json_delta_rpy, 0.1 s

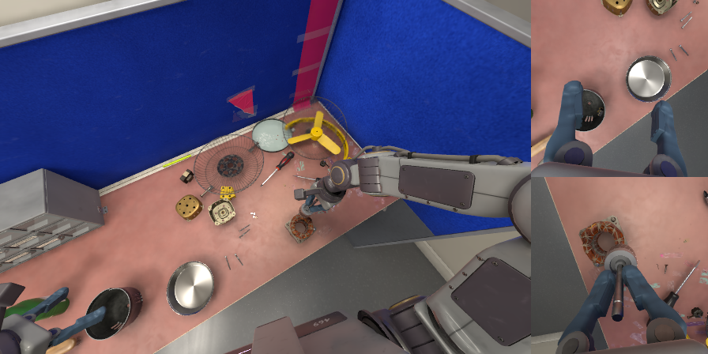R 317 -192 190, -4 25 -97, 98 21 1, 7. L 240 342 307, 36 -22 -91, -62 -78 -5, 72. Base. Head -17 66. Camera 217 -17 715, 39 -12 -91, -29 -96 0

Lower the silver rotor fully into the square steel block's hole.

{"right": {"position": {"x": -3.4, "y": 2.4, "z": -0.6}, "grip": 0.00}}
